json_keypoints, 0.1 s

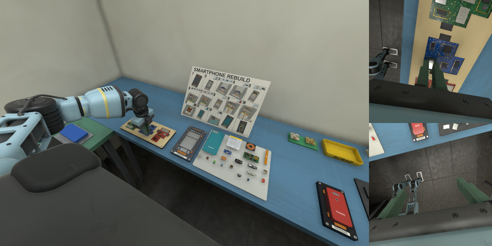R 335 -384 1141, 0 0 -100, 0 -100 0, 110. L 498 460 850, 0 0 -100, 100 -1 0, 9. Base. Head 29 43. Camera 154 40 1380, 64 35 -68, 48 -88 0
{"right": {"points": [334.7, -383.7, 1261.4, 334.8, -319.1, 1141.2, 334.9, -449.1, 1141.6]}, "left": {"points": [498.1, 460.2, 970.0, 512.1, 460.0, 850.0, 483.2, 460.2, 850.1]}, "base": [0.0, 0.0, 0.000], "head": [0.499, 0.751]}

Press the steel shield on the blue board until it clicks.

{"left": {"points": [498.0, 460.1, 969.9, 507.8, 460.0, 849.9, 487.3, 460.2, 850.0]}, "base": [0.0, -0.1, 0.000]}
